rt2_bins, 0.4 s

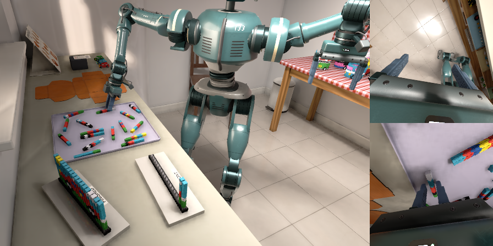R 217 -534 29, 27 -21 -94, 62 79 0, 24. L 348 391 361, 0 0 -100, 0 -100 0, 110. Base. Camera 1187 164 628, -82 -24 -51, -31 95 4

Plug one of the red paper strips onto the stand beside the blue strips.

0 130 127 122 128 128 129 199 128 128 128 128 128 128 0 128 128 128
